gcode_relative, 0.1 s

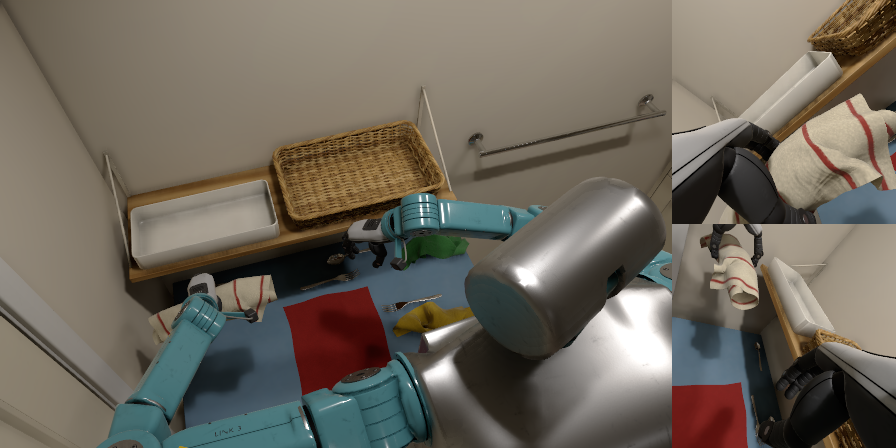R 412 102 462, 0 0 -100, 75 66 0, 40, tips 15 19 124, 21 75 125, 4 74 125. L 412 440 452, 15 1 -99, -99 -5 -15, 67, tips 15 -5 124, 21 -88 125, 4 -87 125. Base. Camera -168 330 1386, 59 -17 -79, -32 -95 -3

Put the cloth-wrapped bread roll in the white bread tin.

T1 G91 G1 X0.1 Y-0.1 Z0.3 A0.0 B0.0 C0.0 S40.1
T2 G91 G1 X0.0 Y0.0 Z0.0 A0.0 B0.0 C0.0 S52.9
